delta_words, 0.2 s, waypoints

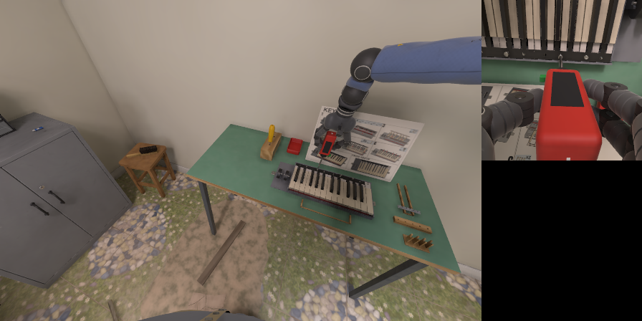R 394 512 642, 4 99 17, -91 -3 41, 35, tips 0 -28 175, 15 30 178, -15 30 178. Base. Camera 703, -1 69 73, 100 1 0

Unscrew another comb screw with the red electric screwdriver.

R up 6 away 1 tipaway 0 close 14t500527490i500477493m500477493 B500500500
